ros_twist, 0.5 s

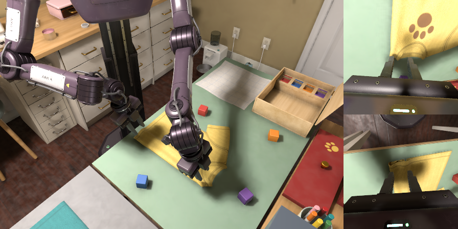R 358 -26 59, 5 30 -95, -53 82 23, 31. L 613 123 60, 5 30 -95, -53 81 23, 31. Base. Camera 978 -103 759, -66 23 -72, 33 94 -1

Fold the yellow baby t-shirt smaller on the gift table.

right_twist: {linear: {x: -0.049, y: 0.084, z: 0.014}, angular: {x: -0.18, y: -0.04, z: -0.03}}
right_gripper: {position: 0.040}
left_twist: {linear: {x: -0.048, y: 0.083, z: 0.015}, angular: {x: -0.18, y: -0.05, z: -0.03}}
left_gripper: {position: 0.040}
cmd_vel: {linear: {x: 0.000, y: 0.000}, angular: {z: 0.000}}
